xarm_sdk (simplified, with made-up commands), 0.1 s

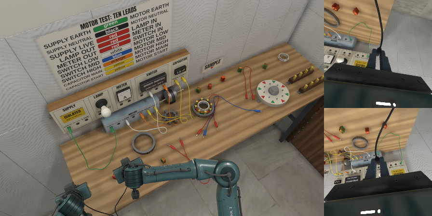R 541 -65 298, 57 -1 -82, -1 100 -2, 12. L 544 147 304, 58 1 -82, 0 100 1, 12. Base. Camera 124 -16 1288, 50 -26 -83, -47 -88 -1
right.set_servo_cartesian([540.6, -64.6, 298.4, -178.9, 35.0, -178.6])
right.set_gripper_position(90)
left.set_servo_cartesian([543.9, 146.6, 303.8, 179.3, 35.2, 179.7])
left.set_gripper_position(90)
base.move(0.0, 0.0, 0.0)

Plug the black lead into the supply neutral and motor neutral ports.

right.set_servo_cartesian([540.6, -65.0, 298.1, -178.9, 35.0, -178.7])
right.set_gripper_position(0)
left.set_servo_cartesian([544.3, 146.5, 303.6, 179.4, 35.3, 179.6])
left.set_gripper_position(0)
base.move(0.1, 0.0, 0.0)
